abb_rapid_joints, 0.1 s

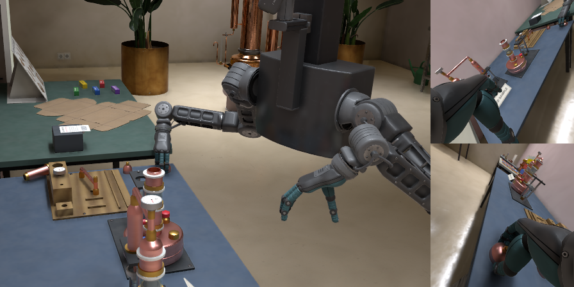R joints -46 15 68 104 85 -98 -94, 82 -575 8, 0 0 -100, 72 70 0, 39, tips 15 19 124, 24 74 125, 6 73 125, -10 41 59. L joints 4 57 16 131 89 -91 -18, 390 300 257, 0 0 -100, -58 82 0, 96, tips 15 12 123, 21 -106 124, 4 -106 125, -13 -107 122. Torso joints 272. Base. Camera 1390 920 851, -68 -64 -35, -70 71 5
T_ROB_R: MoveAbsJ [-46.4,15.3,68.3,104.4,85.0,-97.8,-93.6], vmax, fine, tool0;
T_ROB_R: g_MoveTo 39.1;
T_ROB_R: Set_thumb [14.8,19.1,124.2];
T_ROB_R: Set_index [23.7,73.6,125.5];
T_ROB_R: Set_middle [6.2,72.9,125.3];
T_ROB_R: Set_ring [-10.0,40.9,58.8];
T_ROB_L: MoveAbsJ [4.2,57.4,16.3,131.0,88.7,-90.5,-17.7], vmax, fine, tool0;
T_ROB_L: g_MoveTo 96.0;
T_ROB_L: Set_thumb [15.1,12.0,123.1];
T_ROB_L: Set_index [21.1,-105.7,124.2];
T_ROB_L: Set_middle [4.0,-106.2,125.3];
T_ROB_L: Set_ring [-12.5,-106.9,121.5];
Set_torso [272.0];
Set_base [0.0,0.0,0.0];

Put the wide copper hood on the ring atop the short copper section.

T_ROB_R: MoveAbsJ [-46.6,15.4,68.8,104.9,85.4,-98.2,-93.1], vmax, fine, tool0;
T_ROB_R: g_MoveTo 24.6;
T_ROB_R: Set_thumb [16.0,37.0,120.3];
T_ROB_R: Set_index [22.5,63.2,123.6];
T_ROB_R: Set_middle [6.0,64.6,122.7];
T_ROB_R: Set_ring [-10.0,41.6,56.3];
